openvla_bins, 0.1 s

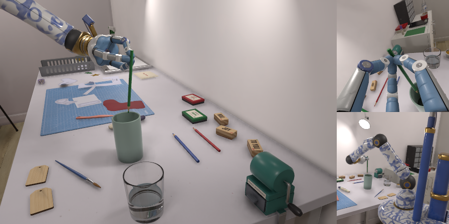R -103 -139 671, 75 33 -58, -43 90 -5, 0, tips 0 -7 146, 7 5 147, -7 2 146. Camera 406, -4 -92 -39

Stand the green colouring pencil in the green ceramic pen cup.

127 139 134 128 128 128 0 128 128 128 128 128 128 128 128 128
